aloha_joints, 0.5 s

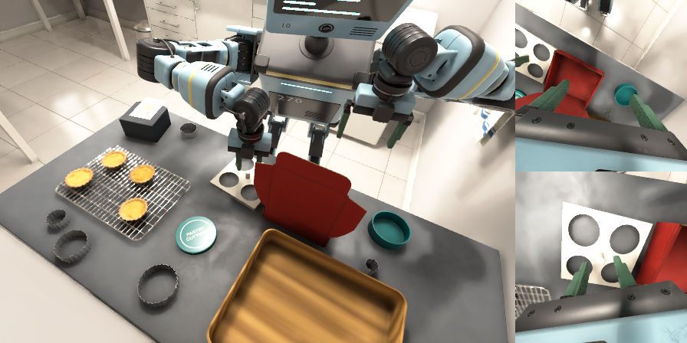R joints 144 32 -99 111 103 -85 71, 478 -114 61, 1 0 -100, -9 100 0, 44. L joints 157 38 -86 104 -61 105 -109, 452 164 230, 0 0 -100, 0 100 0, 110. Torso joints 246. Base. Camera 982 3 628, -65 -12 -75, -24 97 6
[2.740, 0.662, -1.508, 1.823, -1.058, 1.826, -1.900, 1.00, 2.508, 0.567, -1.721, 1.930, 1.802, -1.491, 1.243, 0.40, 0.246, 0.000, 0.000, 0.000]

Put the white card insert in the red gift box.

[2.740, 0.663, -1.508, 1.823, -1.057, 1.826, -1.900, 1.00, 2.452, 0.569, -1.749, 1.943, 1.736, -1.451, 1.255, 0.40, 0.246, 0.000, 0.000, 0.000]
